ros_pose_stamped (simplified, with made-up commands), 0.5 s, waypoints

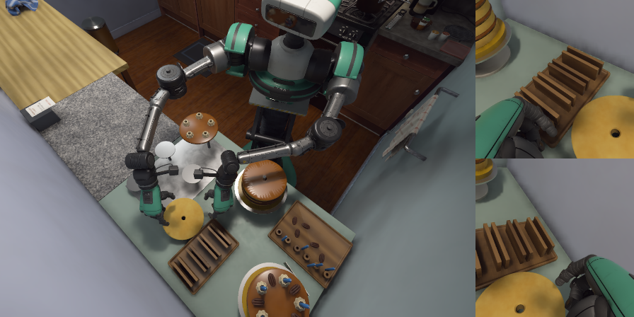R 675 -272 126, -14 20 -97, 98 19 -10, 53, tips 15 0 124, 15 93 125, 6 43 74, -10 40 66, -21 39 60. L 616 -150 101, 4 -50 -86, -82 -52 26, 29, tips 15 -16 124, 15 -77 125, 6 -43 74, -10 -40 66, -21 -39 60. Base. Camera 824 11 887, -48 -13 -87, -28 96 1
right_pose: {position: {x: 0.6748, y: -0.2718, z: 0.1256}, orientation: {x: -0.637, y: -0.761, z: -0.032, w: 0.119}}
right_gripper: {position: 0.0531}
right_thumb: {thumb_x: 0.0152, thumb_y: 0.0001, thumb_z: 0.1244}
right_index: {index_x: 0.0150, index_y: 0.0932, index_z: 0.1253}
right_middle: {middle_x: 0.0061, middle_y: 0.0432, middle_z: 0.0745}
right_ring: {ring_x: -0.0098, ring_y: 0.0400, ring_z: 0.0659}
right_little: {little_x: -0.0213, little_y: 0.0390, little_z: 0.0595}
left_pose: {position: {x: 0.6156, y: -0.1502, z: 0.1014}, orientation: {x: 0.860, y: -0.439, z: 0.138, w: 0.221}}
left_gripper: {position: 0.0291}
left_thumb: {thumb_x: 0.0149, thumb_y: -0.0161, thumb_z: 0.1244}
left_index: {index_x: 0.0148, index_y: -0.0773, index_z: 0.1250}
left_middle: {middle_x: 0.0062, middle_y: -0.0433, middle_z: 0.0740}
left_ring: {ring_x: -0.0095, ring_y: -0.0397, ring_z: 0.0661}
left_little: {little_x: -0.0213, little_y: -0.0393, little_z: 0.0596}
base: {forward: 0.0000, left: 0.0000, turn_left: 0.000}

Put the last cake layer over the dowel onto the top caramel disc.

right_pose: {position: {x: 0.6926, y: -0.3070, z: 0.0966}, orientation: {x: -0.632, y: -0.769, z: -0.013, w: 0.095}}
right_gripper: {position: 0.0532}
right_thumb: {thumb_x: 0.0153, thumb_y: 0.0002, thumb_z: 0.1244}
right_index: {index_x: 0.0150, index_y: 0.0938, index_z: 0.1255}
right_middle: {middle_x: 0.0061, middle_y: 0.0432, middle_z: 0.0746}
right_ring: {ring_x: -0.0099, ring_y: 0.0401, ring_z: 0.0665}
right_little: {little_x: -0.0207, little_y: 0.0391, little_z: 0.0600}
left_pose: {position: {x: 0.6169, y: -0.1667, z: 0.0529}, orientation: {x: 0.882, y: -0.393, z: 0.163, w: 0.202}}
left_gripper: {position: 0.0290}
left_thumb: {thumb_x: 0.0152, thumb_y: -0.0168, thumb_z: 0.1242}
left_index: {index_x: 0.0147, index_y: -0.0774, index_z: 0.1250}
left_middle: {middle_x: 0.0068, middle_y: -0.0433, middle_z: 0.0742}
left_ring: {ring_x: -0.0096, ring_y: -0.0396, ring_z: 0.0662}
left_little: {little_x: -0.0217, little_y: -0.0393, little_z: 0.0597}
base: {forward: 0.0000, left: 0.0001, turn_left: 0.000}
